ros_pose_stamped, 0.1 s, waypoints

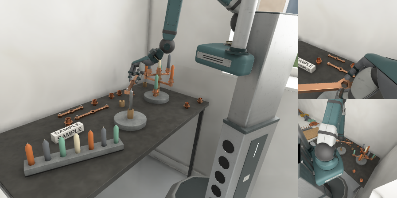R 331 398 1011, -17 41 -89, 93 36 -1, 13, tips 14 29 124, 15 68 125, 7 45 62. Base. Camera -536 868 1342, 77 -50 -40, -52 -85 7
pose: {position: {x: 0.3311, y: 0.3979, z: 1.0115}, orientation: {x: -0.553, y: -0.801, z: -0.127, w: 0.191}}
gripper: {position: 0.0129}
thumb: {thumb_x: 0.0139, thumb_y: 0.0288, thumb_z: 0.1239}
index: {index_x: 0.0149, index_y: 0.0679, index_z: 0.1252}
middle: {middle_x: 0.0065, middle_y: 0.0454, middle_z: 0.0622}
base: {forward: 0.0000, left: 0.0000, turn_left: 0.000}

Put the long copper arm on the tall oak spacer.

pose: {position: {x: 0.3482, y: 0.3994, z: 0.9931}, orientation: {x: -0.558, y: -0.796, z: -0.131, w: 0.193}}
gripper: {position: 0.0000}
thumb: {thumb_x: 0.0170, thumb_y: 0.0467, thumb_z: 0.1180}
index: {index_x: 0.0174, index_y: 0.0491, index_z: 0.1192}
middle: {middle_x: 0.0066, middle_y: 0.0445, middle_z: 0.0630}
base: {forward: 0.0001, left: 0.0000, turn_left: -0.001}
